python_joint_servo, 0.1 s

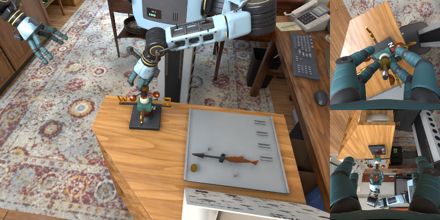R joints 117 77 -113 88 -44 94 1, 428 -334 1068, -14 63 -76, -98 -21 0, 112, tips 19 -66 131, 19 66 131, -19 66 131, -19 -66 131. L joints 111 32 -112 107 118 -58 50, 414 11 988, -9 -36 -93, -97 25 0, 37, tips 19 26 131, 19 -27 131, -19 -18 133, -19 19 134. Torso joints 693. Base. Camera 1004 319 1584, -62 -22 -75, -34 94 1
right.servo_j([2.045, 1.346, -1.973, 1.542, -0.770, 1.640, 0.013])
right.gripper.move(0.112)
right.move_thumb(0.019, -0.066, 0.131)
right.move_index(0.019, 0.066, 0.131)
right.move_middle(-0.019, 0.066, 0.131)
right.move_ring(-0.019, -0.066, 0.131)
left.servo_j([1.931, 0.566, -1.947, 1.873, 2.064, -1.012, 0.869])
left.gripper.move(0.037)
left.move_thumb(0.019, 0.026, 0.131)
left.move_index(0.019, -0.027, 0.131)
left.move_middle(-0.019, -0.018, 0.133)
left.move_ring(-0.019, 0.019, 0.134)
torso.move(0.693)
base.move(0.000, 0.000, 0.000)

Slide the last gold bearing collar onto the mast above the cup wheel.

left.gripper.move(0.042)
left.move_thumb(0.019, 0.030, 0.131)
left.move_index(0.019, -0.030, 0.131)
left.move_middle(-0.019, -0.021, 0.133)
left.move_ring(-0.019, 0.022, 0.133)
